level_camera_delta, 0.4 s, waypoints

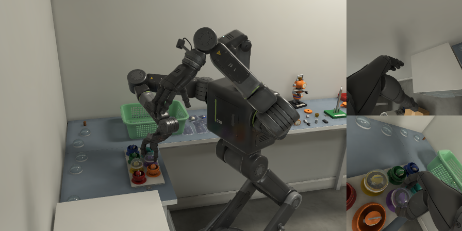R -107 901 1469, -2 100 -2, -73 0 69, 49, tips 14 13 124, 24 77 125, 6 78 124, -10 42 56, -22 42 51. L -2 436 989, 0 100 0, 84 0 54, 96, tips 15 12 123, 21 -106 124, 4 -106 125, -13 -107 122, -28 -104 102. Base. Camera 952, 0 42 91, 100 0 0

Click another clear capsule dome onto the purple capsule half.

R500494500500500499485t503537490i498482497m500482496r500500500l500500500 L496500500500500500500 B500500500
